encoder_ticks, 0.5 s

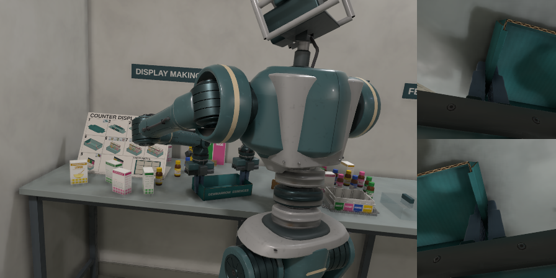R joints 84 32 -115 89 -96 61 -119, 466 -155 26, 0 1 -100, -2 -100 -1, 6. L joints 67 20 -92 82 70 -77 64, 467 62 23, 0 0 -100, -1 -100 0, 6. Torso joints 494. Base. Camera -551 519 482, 88 -42 -21, -42 -91 7
2998,2407,734,3066,958,2740,699,6,2811,2276,1002,2976,2844,1168,2771,6,494,0,0,2048

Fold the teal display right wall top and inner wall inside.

3015,2479,694,3211,892,2721,904,6,2815,2256,989,2992,2844,1170,2689,6,493,0,0,2048
